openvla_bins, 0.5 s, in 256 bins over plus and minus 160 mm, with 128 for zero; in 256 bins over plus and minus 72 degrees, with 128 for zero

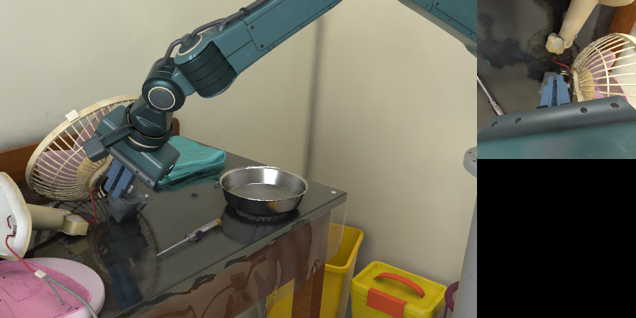R -183 41 880, -43 61 67, -77 -63 7, 5. Camera 426, 4 -94 -35

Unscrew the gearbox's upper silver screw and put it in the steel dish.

127 127 129 108 155 158 16
